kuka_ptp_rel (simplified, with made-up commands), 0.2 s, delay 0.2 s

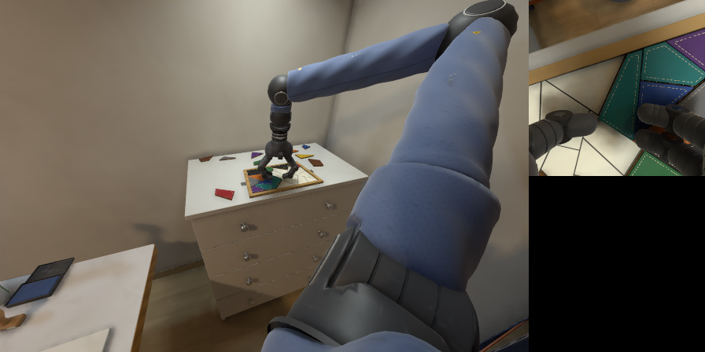R joints 9 121 -12 124 -70 24 86, 477 -621 18, 1 0 -100, 80 59 1, 41, tips 0 -32 159, 15 31 160, -15 31 161. Torso joints 545. Base. Head -51 32. Camera 109 -78 433, 54 -66 -53, -78 -63 0

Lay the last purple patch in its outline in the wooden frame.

PTP_REL {A1 0.18, A2 0.31, A3 0.24, A4 -0.15, A5 -0.23, A6 0.53, A7 -0.14}
GRIP(40.7)
